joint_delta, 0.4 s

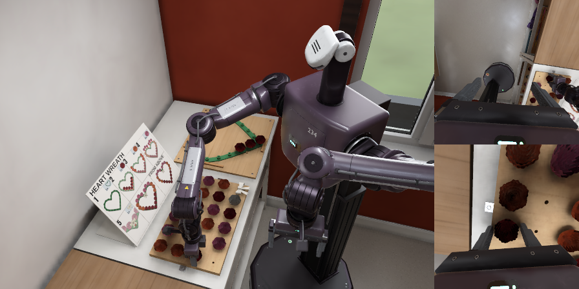R joints 76 12 -105 63 -69 -4 -5, 529 -62 18, 0 -1 -100, -54 -84 1, 60. L joints 166 50 -141 126 -79 42 -165, 371 258 384, 0 0 -100, 72 -70 0, 110. Torso joints 803. Base. Camera 768 614 1213, -34 -65 -67, -87 50 -4

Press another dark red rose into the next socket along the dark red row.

R499503501502504501498475 B500500500
